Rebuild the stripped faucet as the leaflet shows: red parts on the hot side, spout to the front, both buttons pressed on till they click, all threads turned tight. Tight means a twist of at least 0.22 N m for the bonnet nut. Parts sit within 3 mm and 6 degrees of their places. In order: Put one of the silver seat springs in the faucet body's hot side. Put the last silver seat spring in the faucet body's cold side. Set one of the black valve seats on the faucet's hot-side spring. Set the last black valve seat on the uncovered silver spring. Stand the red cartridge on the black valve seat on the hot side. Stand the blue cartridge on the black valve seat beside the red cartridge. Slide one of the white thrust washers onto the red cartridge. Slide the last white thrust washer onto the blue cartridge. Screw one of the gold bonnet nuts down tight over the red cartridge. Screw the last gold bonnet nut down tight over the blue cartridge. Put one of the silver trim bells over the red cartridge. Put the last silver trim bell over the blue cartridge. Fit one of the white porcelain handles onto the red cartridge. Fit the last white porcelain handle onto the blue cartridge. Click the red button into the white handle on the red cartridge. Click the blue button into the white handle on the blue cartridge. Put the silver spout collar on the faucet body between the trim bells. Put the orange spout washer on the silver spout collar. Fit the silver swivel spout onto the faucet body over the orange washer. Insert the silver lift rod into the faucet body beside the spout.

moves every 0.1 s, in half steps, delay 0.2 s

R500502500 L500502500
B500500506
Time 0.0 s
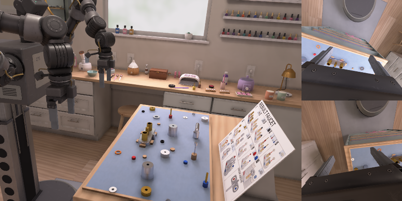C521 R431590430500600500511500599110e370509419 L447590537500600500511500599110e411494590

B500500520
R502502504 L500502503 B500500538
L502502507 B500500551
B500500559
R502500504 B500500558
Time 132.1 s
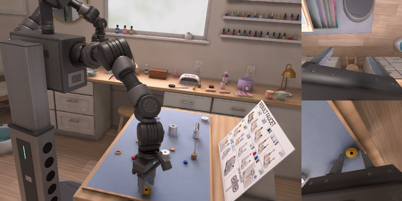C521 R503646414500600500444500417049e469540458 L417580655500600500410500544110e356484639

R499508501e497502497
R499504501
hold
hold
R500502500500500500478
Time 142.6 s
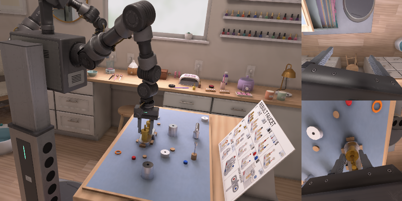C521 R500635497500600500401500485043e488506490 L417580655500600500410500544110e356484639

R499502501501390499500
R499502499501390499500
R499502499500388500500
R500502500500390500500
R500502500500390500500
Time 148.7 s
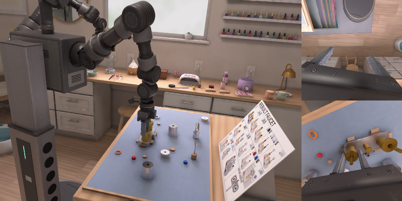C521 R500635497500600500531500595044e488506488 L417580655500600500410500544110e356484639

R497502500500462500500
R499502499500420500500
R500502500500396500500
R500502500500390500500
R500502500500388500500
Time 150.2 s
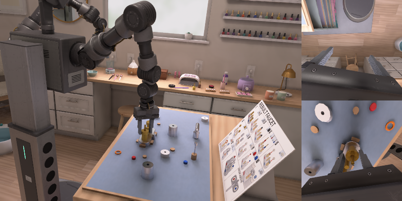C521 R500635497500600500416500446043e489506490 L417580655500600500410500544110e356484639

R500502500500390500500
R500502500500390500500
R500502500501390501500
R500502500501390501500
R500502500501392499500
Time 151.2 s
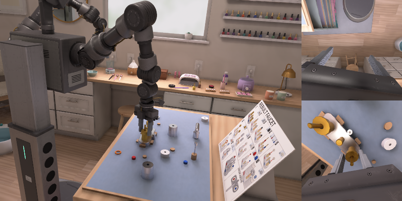C521 R500635497500600500587500451043e489506491 L417580655500600500410500544110e356484639

R500502500500390500500
R499502499500390500500
R499502499500394500500
R500502500500428500500
R500502500500470500500
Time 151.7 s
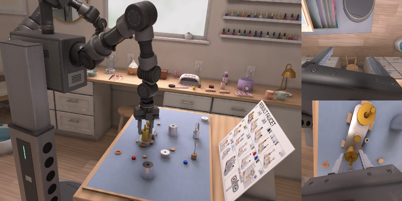C521 R500636497500600500588500548043e490505492 L417580655500600500410500544110e356484639

hold
R500502500500500500483
hold
hold
hold
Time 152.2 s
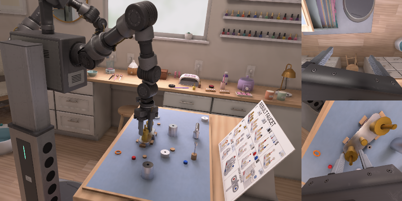C521 R500636497500600500574500567042e490505492 L417580655500600500410500544110e356484639

R500502503501504499500
R500502503501538499500
R500502503500580500500
R500502503500604500500
R500502503500610500500
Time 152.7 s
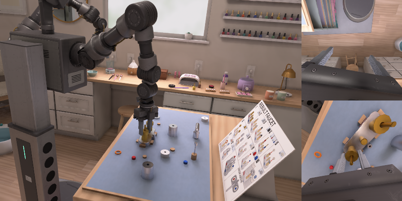C521 R500636497500600500590500543037e490505492 L417580655500600500410500544110e356484639

R500502503500610500500
R501502501500612500500
R501502501501612499500
R503502503501610499500
R503502503500612500500
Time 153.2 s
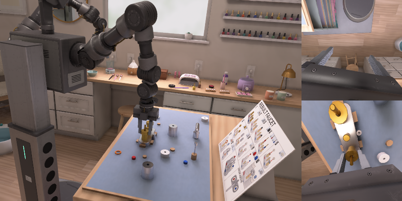C521 R500636497500600500589500454037e489506491 L417580655500600500410500544110e356484639

R503502503500612500500
R503502503500612500500
R503502503500610500500
R503502503499610499500
R503502503499610499500
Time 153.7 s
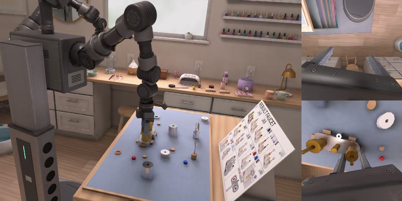C521 R500636497499600500506500400037e489506491 L417580655500600500410500544110e356484639

R501502501500610500500
R501502501500610500500
R501502501500612500500
R501502501500612500500
R501502501500610500500
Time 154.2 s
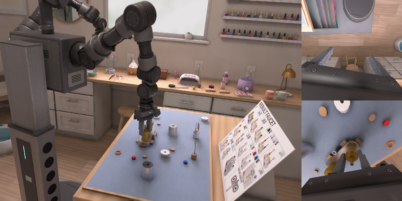C521 R500636497500600500412500452037e489506490 L417580655500600500410500544110e356484639

R501502501499612501500
R501502501499610501500
R501502501500610500500
R501502501500610500500
R501502501500610500500
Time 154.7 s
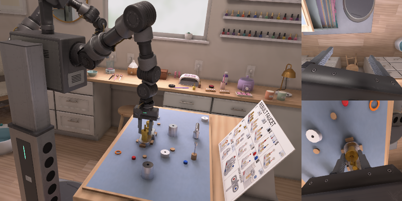C521 R500636497500600500409500541037e489506490 L417580655500600500410500544110e356484639

R501502501500610500500e487494493
R501502501500610500500
R501502501500610500500
R501502501500608500500
R501502501500572500500
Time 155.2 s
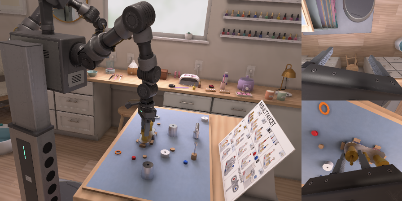C521 R500636497500600500488500599037e488507488 L417580655500600500410500544110e356484639

R501502501500530500500
hold
hold
R501502501499500499510
R501502501499500499506
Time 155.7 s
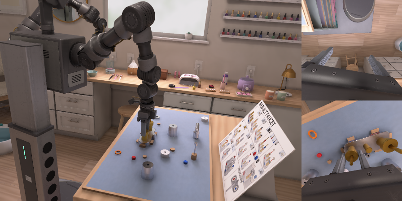C521 R500636497499600500531500595037e488507488 L417580655500600500410500544110e356484639

hold
hold
R497502500500482500500
R497502500501442501500
R499502499500406500500
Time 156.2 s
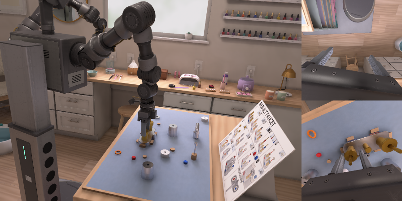C521 R500636498500600500526500597043e488507488 L417580655500600500410500544110e356484639

R500502500500392500500
R500502500500392500500
R500502500500392500500
R500502500500390500500
R499502501500390500500
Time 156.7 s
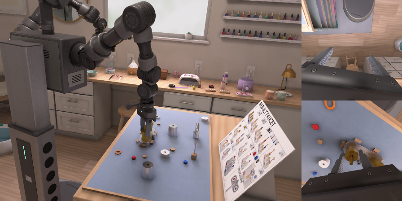C521 R500636497500600500437500578043e488506489 L417580655500600500410500544110e356484639

R499502499500392500500
R499502499500392500500
R500502500500390500500
R500502500500390500500
R500502500500392500500
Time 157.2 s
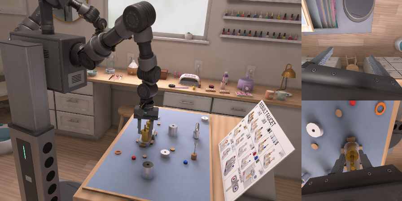C521 R500636497500600500401500487043e488506489 L417580655500600500410500544110e356484639

R500502500500392500500
R500502500500392500500
R499502499500390500500
R497502500500392500500
R499502501500392500500
